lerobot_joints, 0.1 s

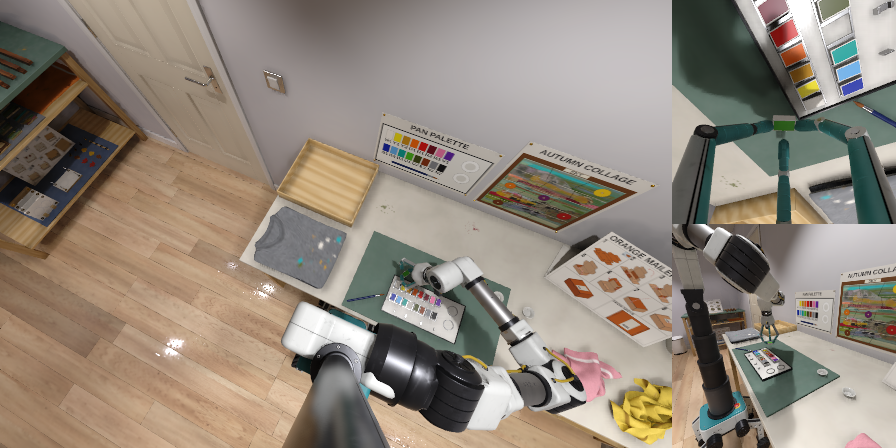R joints 25 59 -59 115 -126 59 109, 361 -139 872, 17 29 -94, -54 83 16, 26, tips 0 -22 199, 19 12 199, -12 7 197. Torso joints 540. Base. Camera 24 13 2039, 33 15 -93, 40 -92 0
{"j1.pos": 25.0, "j2.pos": 58.6, "j3.pos": -59.0, "j4.pos": 115.4, "j5.pos": -125.8, "j6.pos": 59.3, "j7.pos": 108.9, "grip.pos": 15, "thumb_x.pos": 0.0, "thumb_y.pos": -22.1, "thumb_z.pos": 198.7, "index_x.pos": 18.9, "index_y.pos": 11.5, "index_z.pos": 199.1, "middle_x.pos": -12.4, "middle_y.pos": 6.9, "middle_z.pos": 197.3, "t1.pos": 540.4, "forward.pos": 0.0, "left.pos": 0.0, "turn_left.pos": 0.0}

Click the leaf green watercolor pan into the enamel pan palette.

{"j1.pos": 22.3, "j2.pos": 68.7, "j3.pos": -63.2, "j4.pos": 117.9, "j5.pos": -117.0, "j6.pos": 51.0, "j7.pos": 86.4, "grip.pos": 6, "thumb_x.pos": 0.0, "thumb_y.pos": -16.8, "thumb_z.pos": 197.5, "index_x.pos": 13.8, "index_y.pos": 5.1, "index_z.pos": 197.0, "middle_x.pos": -12.4, "middle_y.pos": 6.8, "middle_z.pos": 197.3, "t1.pos": 539.1, "forward.pos": 0.1, "left.pos": -0.1, "turn_left.pos": 0.0}
